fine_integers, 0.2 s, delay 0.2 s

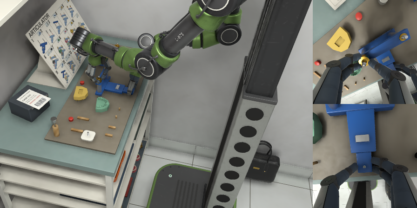R 397 -97 889, 21 1 -98, 1 -100 -1, 28, tips 0 -23 145, 12 22 145, -12 22 145. L 527 -48 961, 0 0 -100, -62 -79 0, 13, tips 0 16 144, 12 -16 146, -12 -13 145. Base. Camera 102 1089 1947, 10 -72 -68, -97 -21 8
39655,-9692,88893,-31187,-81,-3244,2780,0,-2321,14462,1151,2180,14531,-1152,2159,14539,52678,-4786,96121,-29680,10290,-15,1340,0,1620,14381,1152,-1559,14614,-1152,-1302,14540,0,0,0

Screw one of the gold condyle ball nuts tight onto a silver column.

39634,-9724,88871,-31193,-105,-3243,1300,0,71,13474,1151,212,13755,-1151,209,13827,52681,-4753,96230,-28334,13570,-9,0,0,-626,13344,1152,356,13709,-1152,249,13848,2,-4,-2
